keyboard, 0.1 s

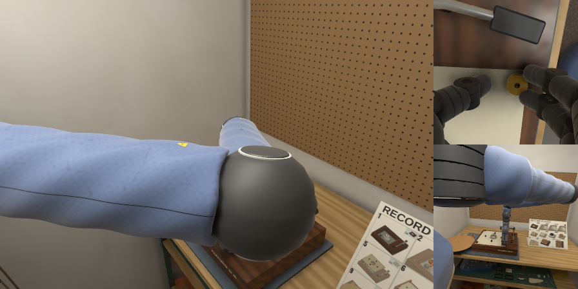R 22 677 658, -1 100 0, -83 -1 -56, 32, tips 0 -27 177, 15 29 179, -15 27 179. Base. Camera 796, -2 47 88, 100 5 0

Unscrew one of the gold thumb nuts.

> a9 f1 w4 e2 x3 B 0 0 0.1
